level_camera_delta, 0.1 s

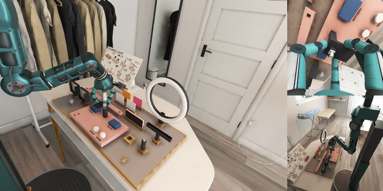R -162 455 658, -2 100 -2, -67 -3 -74, 45, tips 0 -28 151, 27 16 152, -28 16 152. Base. Camera 595, 6 51 86, 99 -11 0

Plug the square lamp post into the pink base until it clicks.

R500502500500500500485t500509497i482494493m517493493 B500500500
